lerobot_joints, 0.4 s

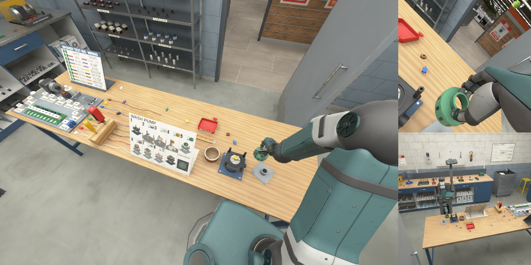R joints -16 32 132 -21 -1, 498 142 189, 1 -1 -100, 96 29 1, 32, tips 15 22 124, 24 68 125, 6 69 125. Torso joints 825. Base. Head 35 56. Camera -2 214 915, 46 32 -83, 57 -82 0
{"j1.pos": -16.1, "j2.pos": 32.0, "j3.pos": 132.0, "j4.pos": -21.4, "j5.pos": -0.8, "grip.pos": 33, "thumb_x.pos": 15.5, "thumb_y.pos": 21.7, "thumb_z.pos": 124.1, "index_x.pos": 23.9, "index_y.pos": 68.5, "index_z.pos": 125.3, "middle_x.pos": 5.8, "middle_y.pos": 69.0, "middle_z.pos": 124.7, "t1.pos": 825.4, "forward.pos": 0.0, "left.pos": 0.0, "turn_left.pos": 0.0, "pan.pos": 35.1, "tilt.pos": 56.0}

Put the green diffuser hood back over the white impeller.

{"j1.pos": -28.6, "j2.pos": 25.8, "j3.pos": 137.2, "j4.pos": -20.1, "j5.pos": -0.2, "grip.pos": 18, "thumb_x.pos": 16.6, "thumb_y.pos": 39.7, "thumb_z.pos": 120.1, "index_x.pos": 22.7, "index_y.pos": 59.6, "index_z.pos": 123.2, "middle_x.pos": 5.7, "middle_y.pos": 61.3, "middle_z.pos": 122.0, "t1.pos": 825.3, "forward.pos": 0.0, "left.pos": 0.0, "turn_left.pos": 0.0, "pan.pos": 35.0, "tilt.pos": 55.9}
